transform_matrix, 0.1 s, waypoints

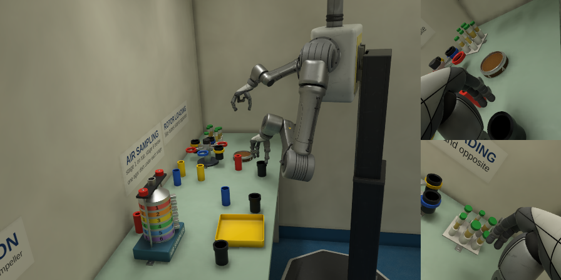R 599 -350 1052, -1 0 -100, 99 15 -1, 64, tips 12 11 134, 26 91 136, 7 91 136, -11 43 71. L 364 21 914, 0 0 -100, -81 59 0, 72, tips 11 -7 134, 26 -95 136, 7 -95 136, -11 -43 71. Base. Camera -153 1537 1589, 43 -84 -33, -90 -44 -8
right matrix: -0.149 0.989 -0.009 0.599 0.989 0.149 0.002 -0.350 0.004 -0.009 -1.000 1.052; gripper: 0.064; thumb: 0.012 0.011 0.134; index: 0.026 0.091 0.136; middle: 0.007 0.091 0.136; ring: -0.011 0.043 0.071
left matrix: -0.590 -0.808 0.004 0.364 -0.808 0.590 0.003 0.021 -0.005 -0.001 -1.000 0.914; gripper: 0.072; thumb: 0.011 -0.007 0.134; index: 0.026 -0.095 0.136; middle: 0.007 -0.095 0.136; ring: -0.011 -0.043 0.071
base: 0.000 0.000 0.000

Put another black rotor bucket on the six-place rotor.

right matrix: -0.149 0.989 -0.008 0.599 0.989 0.149 0.003 -0.350 0.004 -0.008 -1.000 1.052; index: 0.026 0.090 0.136
left matrix: -0.597 -0.802 0.003 0.364 -0.802 0.597 0.002 0.021 -0.004 -0.001 -1.000 0.903; gripper: 0.068; thumb: 0.012 -0.010 0.134; index: 0.026 -0.092 0.136; middle: 0.007 -0.092 0.136
